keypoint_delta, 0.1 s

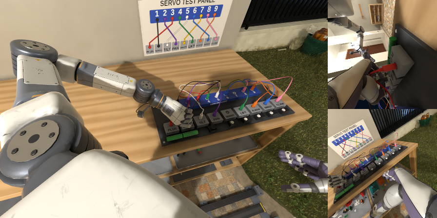R 351 417 120, -76 53 37, 51 15 85, 96, tips 15 -12 123, 21 106 124, 4 106 125, -13 107 122, -28 104 102. L 110 466 342, 79 54 30, -39 5 92, 2, tips 16 -34 106, 18 -56 109, 6 -46 62, -11 -43 56, -22 -42 51. Base. Head 40 50. Camera 523, 0 77 64, 100 0 0

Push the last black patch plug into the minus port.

R500500501t500500500 L498502500502500495498500503t502490496i502510495m500500501r500500500l500500500 B500500500 E499500
